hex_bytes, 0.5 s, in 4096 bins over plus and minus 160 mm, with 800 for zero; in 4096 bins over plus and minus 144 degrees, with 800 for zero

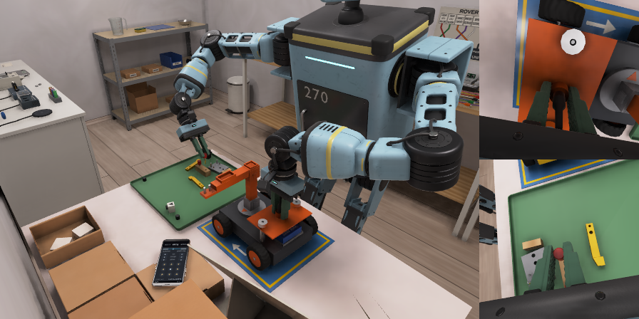R -142 618 1081, 43 74 -52, -78 2 -63, 13. L 99 588 707, 0 100 0, -63 0 77, 23. Base. Camera 1517, -1 51 86, 100 2 0

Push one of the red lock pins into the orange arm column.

A3F8719318038149F2FF9800800800800800800FEF800800800
